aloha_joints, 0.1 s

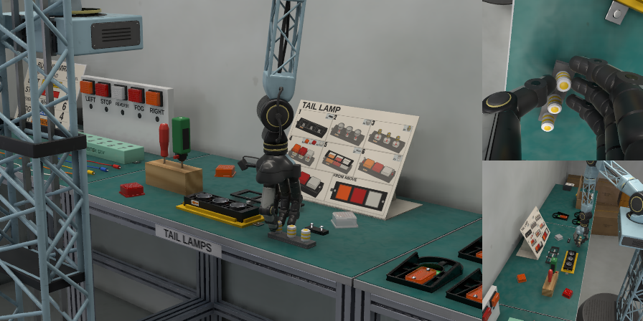R joints 47 71 1 116 -6 -8 -54, 407 -337 47, 5 1 -100, 97 25 5, 18, tips 0 -20 175, 30 17 177, 0 21 178, -30 17 177. Torso joints 773. Camera -1049 -1587 669, 71 67 -24, 69 -73 0
[0.813, 1.235, 0.022, 2.022, -0.111, -0.145, -0.951, 0.12, 0.000, -0.020, 0.175, 0.030, 0.017, 0.177, 0.000, 0.021, 0.178, -0.030, 0.017, 0.177, 0.773]

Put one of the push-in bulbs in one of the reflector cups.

[0.813, 1.235, 0.022, 2.022, -0.111, -0.145, -0.951, 0.02, 0.000, -0.013, 0.173, 0.030, 0.015, 0.176, 0.000, 0.014, 0.176, -0.030, 0.015, 0.176, 0.773]
